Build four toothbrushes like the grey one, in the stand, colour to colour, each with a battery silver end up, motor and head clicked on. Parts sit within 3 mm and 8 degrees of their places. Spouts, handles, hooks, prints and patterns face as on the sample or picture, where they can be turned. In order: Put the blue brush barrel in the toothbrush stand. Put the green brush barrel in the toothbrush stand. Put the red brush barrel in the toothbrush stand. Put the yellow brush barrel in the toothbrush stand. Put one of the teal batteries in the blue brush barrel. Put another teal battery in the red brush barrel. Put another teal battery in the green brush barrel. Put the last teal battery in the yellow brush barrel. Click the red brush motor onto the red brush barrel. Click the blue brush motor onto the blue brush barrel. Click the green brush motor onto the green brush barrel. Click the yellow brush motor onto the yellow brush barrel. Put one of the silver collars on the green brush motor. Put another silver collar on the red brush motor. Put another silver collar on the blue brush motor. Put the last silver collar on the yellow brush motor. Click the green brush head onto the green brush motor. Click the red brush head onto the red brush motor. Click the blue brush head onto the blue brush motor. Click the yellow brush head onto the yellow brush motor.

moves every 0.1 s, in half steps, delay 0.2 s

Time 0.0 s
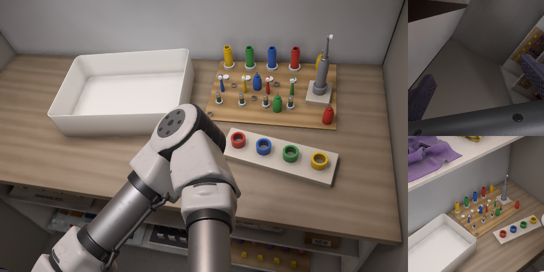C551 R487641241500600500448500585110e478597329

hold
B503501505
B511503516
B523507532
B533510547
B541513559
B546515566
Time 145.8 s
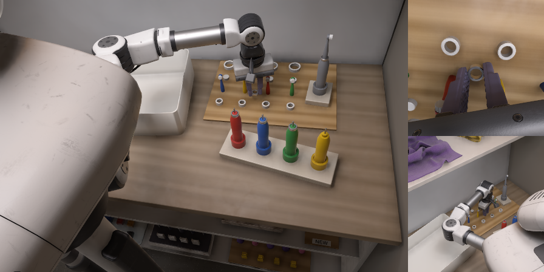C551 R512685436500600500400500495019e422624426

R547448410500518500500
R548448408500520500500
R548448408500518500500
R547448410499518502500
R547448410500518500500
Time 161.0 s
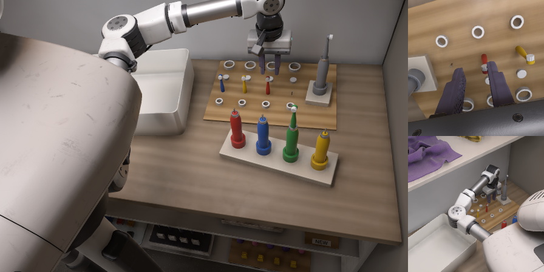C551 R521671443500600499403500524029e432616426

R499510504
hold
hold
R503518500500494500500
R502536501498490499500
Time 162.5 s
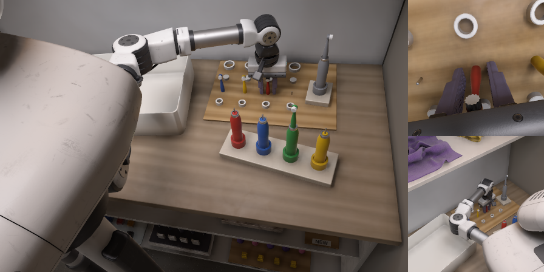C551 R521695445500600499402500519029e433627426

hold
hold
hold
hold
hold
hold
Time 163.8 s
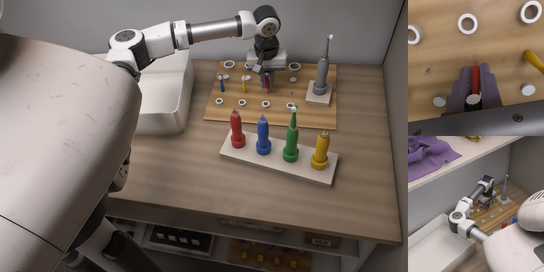C551 R520684443500600500402500520012e430622426

R470464444500508500500
R470464444499508502500
R470464444499508502500
R470464444500508500500
R470464444498506499500
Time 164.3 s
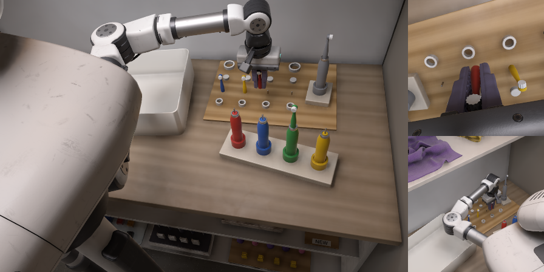C551 R512673429500600501404500527012e421616426

R470464444499506502500
R470464444499508502500
R470466444499508502500
R470464444500508500500
R470464444500508500500
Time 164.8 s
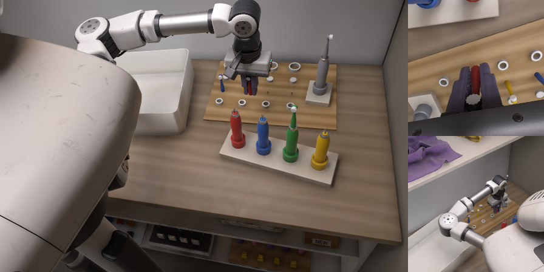C551 R504663414500600501406500534012e414611425

R470464444499506502500
R469464446499506502500
R472470451499506502500
R478476460500506500500e494498498
R487486477e496500499
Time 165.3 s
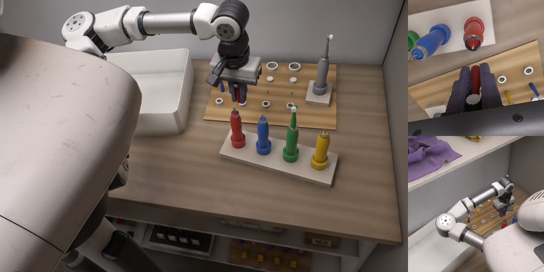C551 R496653400500600501408500540012e410606423

hold
hold
R502500501
hold
hold
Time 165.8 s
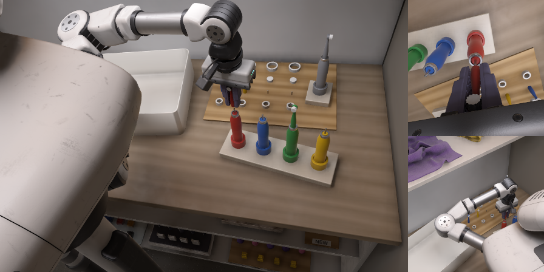C551 R494651396500600501409500541012e409606423

R500510500497500500500
R501520498
R500522500
R500518500
R500516500
R500516500
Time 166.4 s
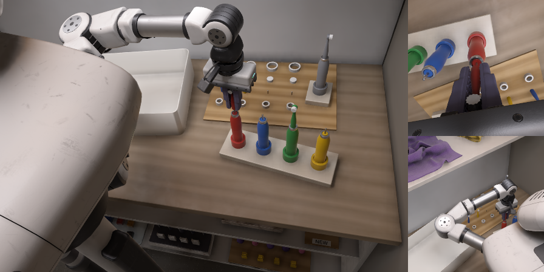C551 R494654396500600499409500541012e409608424

hold
hold
hold
hold
R500514500
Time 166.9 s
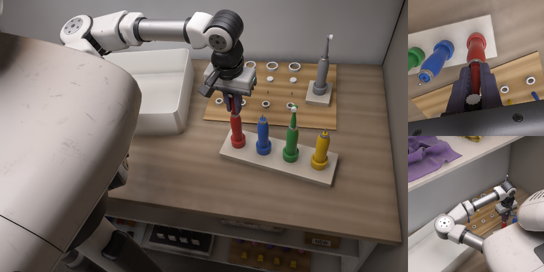C551 R494656396500600500409500541012e409609424

R500526500
R500532500
R502538501
R502534501
R500532500
R502522501
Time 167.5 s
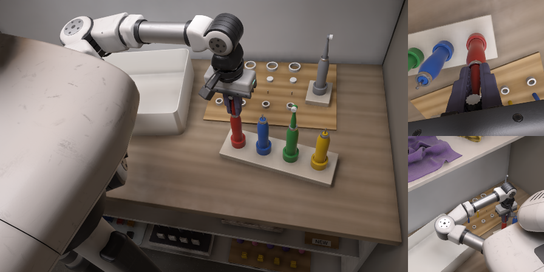C551 R494658395500600500409500541012e409610424

R502510501
R500498500
R500490500
R500488500
hold
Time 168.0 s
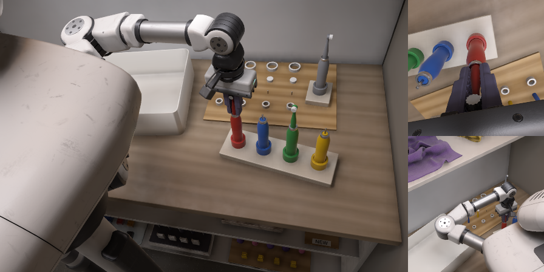C551 R494658396500600499409500541012e409609424

hold
hold
R500506500
R502510501500500500514
R502508501
hold
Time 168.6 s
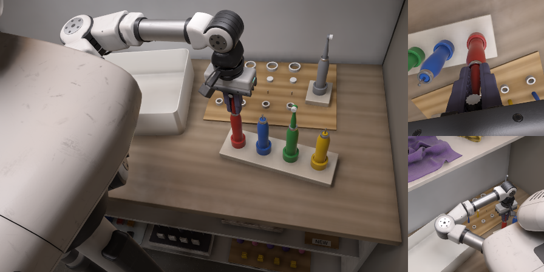C551 R494657396500600500409500541012e409609424

R500500500
hold
hold
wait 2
R500472500
R500442500500500500503
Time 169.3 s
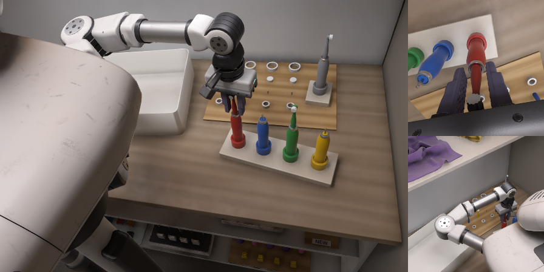C551 R494658396500600500409500541026e409609424

R500414500e500434490
R498408506e493416482
R493440535500494500500
R489488567500490500500
R485528589500488500500
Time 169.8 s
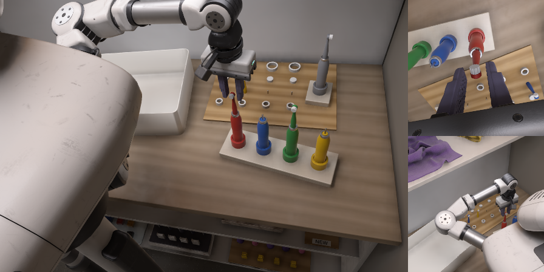C551 R494640397500600500409500541029e407596421

R484544596500490500500
R483550598500490500500
R484552599500490500500
R484554599503490500500
R484552599503490500500
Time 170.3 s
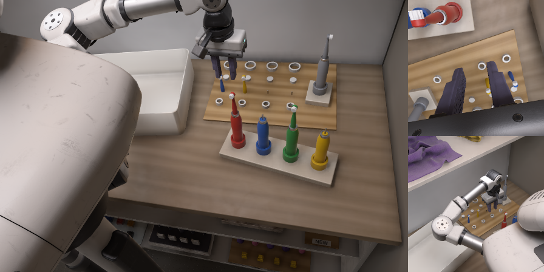C551 R490648421500600499405500532029e400604420

R484552599501490498500
R484552596500490500500
R487558583502488501500
R490562565503490500500
R494562541501492498500
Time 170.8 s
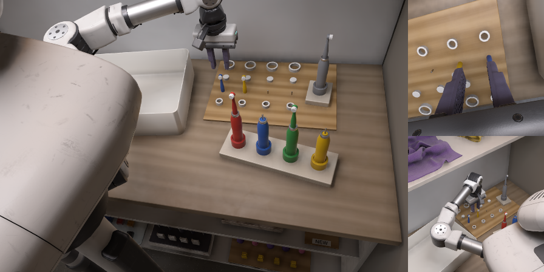C551 R485662446500600499403500523029e399611421

R497554520
R501532506502498501500
R502510501
hold
hold
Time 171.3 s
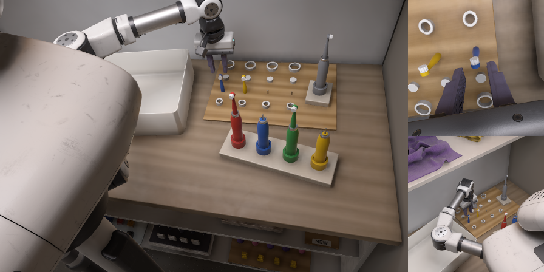C551 R484675454500600500402500518029e400617421

R500520500
R500542500
R500558500
R500564500
R500560500
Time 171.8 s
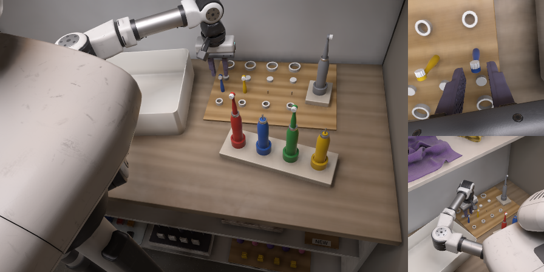C551 R484681454500600500402500518029e400620421

R500552500
R499538502
R500526500
R500512500
R500504500
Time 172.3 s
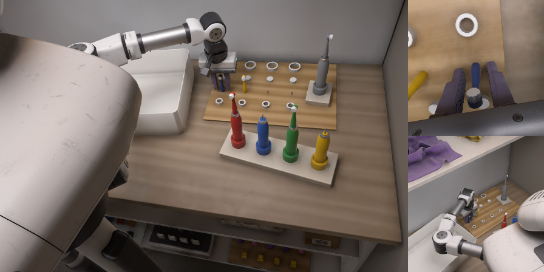C551 R484694454500600500402500518029e400626421

hold
R500500500500498500471
hold
hold
hold
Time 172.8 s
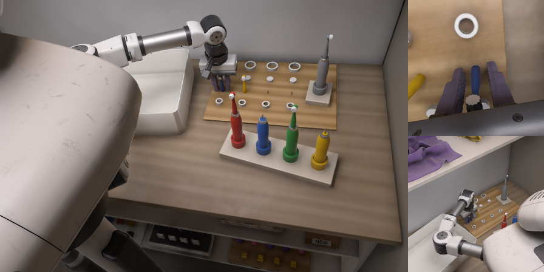C551 R484695454500600500401500517027e400626421

hold
hold
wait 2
R500472500
R501444498500502500500
R507430480500504500500e493472500
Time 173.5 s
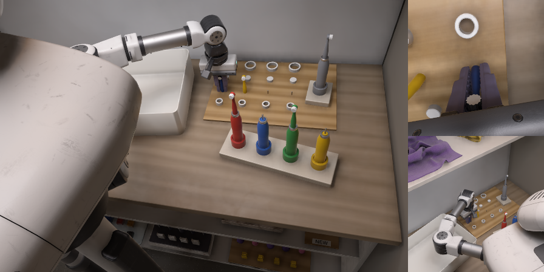C551 R484693454500600500401500517012e400625421

R516434459498508499500
R523446444500508500500
R526460437500508500500
R526468434500508500500
R526468434497506500500
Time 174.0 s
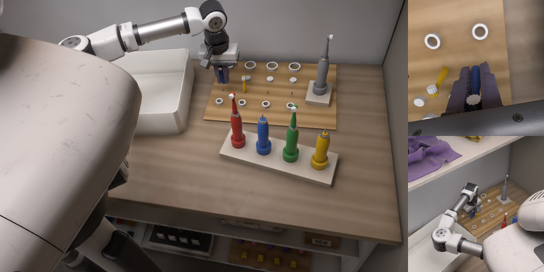C551 R489678443500600501403500523012e400618422

R526468434497506500500
R527468432500508500500
R527468435500508500500
R527468435500506500500
R526470434500506500500
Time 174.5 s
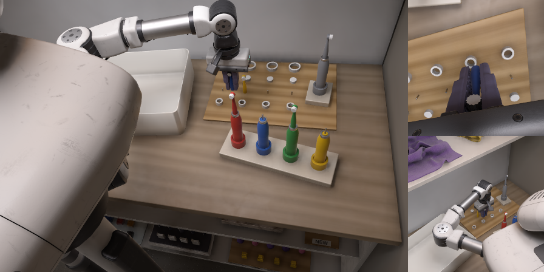C551 R496669426500600500404500529012e405613423

R526468434500506500500
R526468434497508500500
R527468435497508500500
R527468435500506500500
R526468434500506500500
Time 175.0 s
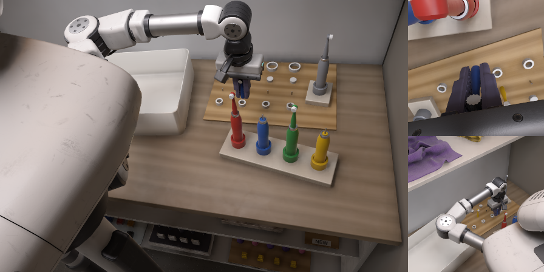C551 R503661408500600500406500535012e414608425

R526468434500508500500e548488504
R526470434500508500500e548490504
R524472443498506499500e546484500
R518476453498504499500
R511486473
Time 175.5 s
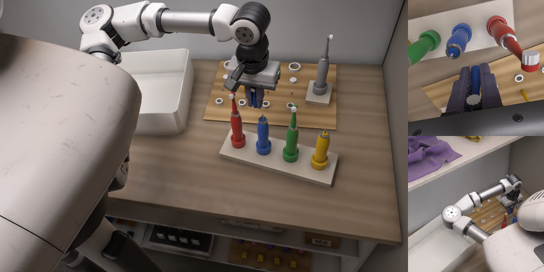C551 R509653393500600500408500540012e426604425

hold
hold
R500500500
R500502500
R500510500500500503500
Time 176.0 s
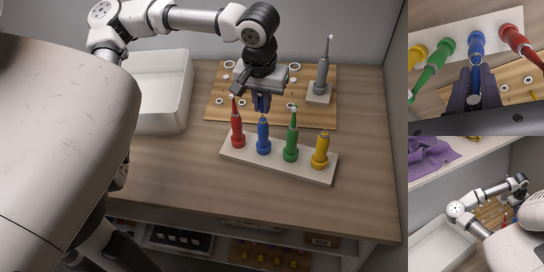C551 R511650388501600500409501541012e429602425

R500520500
R500522500
R500520500
R500516500
R500516500
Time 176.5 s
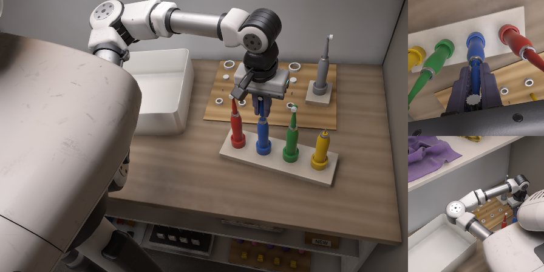C551 R511655388500600500409500541012e429604425

R500514500
hold
R500502500
hold
R500504500
R500512500
R500524500
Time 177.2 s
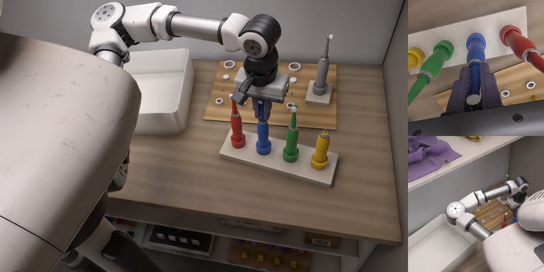C551 R511657388500600500409500541012e429605425

R500532500
R500536500
R500534500
R499532502
R500522503
